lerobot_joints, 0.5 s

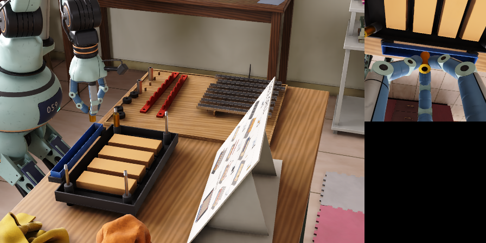R joints 40 23 90 8 59 65, 388 -330 959, 0 0 -100, -33 -95 0, 11, tips 0 -13 146, 11 7 146, -12 7 146. Torso joints 211. Base. Camera 1011 -1388 1585, -29 82 -48, 94 33 -1
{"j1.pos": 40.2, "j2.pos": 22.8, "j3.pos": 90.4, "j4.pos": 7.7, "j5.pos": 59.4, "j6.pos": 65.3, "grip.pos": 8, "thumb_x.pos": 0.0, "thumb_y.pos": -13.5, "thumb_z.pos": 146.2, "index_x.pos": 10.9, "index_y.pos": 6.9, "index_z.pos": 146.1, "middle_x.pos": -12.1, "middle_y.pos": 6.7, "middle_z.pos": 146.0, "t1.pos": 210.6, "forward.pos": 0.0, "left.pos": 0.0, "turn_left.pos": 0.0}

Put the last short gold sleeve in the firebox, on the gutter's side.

{"j1.pos": 48.6, "j2.pos": 37.8, "j3.pos": 63.9, "j4.pos": 7.8, "j5.pos": 71.5, "j6.pos": 59.0, "grip.pos": 0, "thumb_x.pos": 0.0, "thumb_y.pos": -1.1, "thumb_z.pos": 139.7, "index_x.pos": -3.0, "index_y.pos": -2.1, "index_z.pos": 137.3, "middle_x.pos": 2.2, "middle_y.pos": -2.8, "middle_z.pos": 137.0, "t1.pos": 210.6, "forward.pos": -0.2, "left.pos": 0.0, "turn_left.pos": 0.0}
